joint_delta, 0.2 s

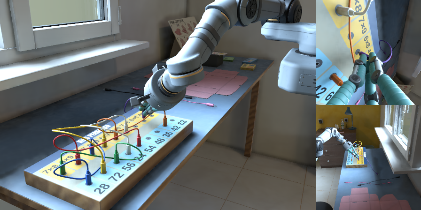R joints 24 -99 77 54 -77 94 142, 519 270 84, 64 -46 -61, 76 45 46, 7. Torso joints 727. Camera 58 1030 430, 45 -82 -35, -88 -48 0

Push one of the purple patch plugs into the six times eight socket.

R499502504498501497502493
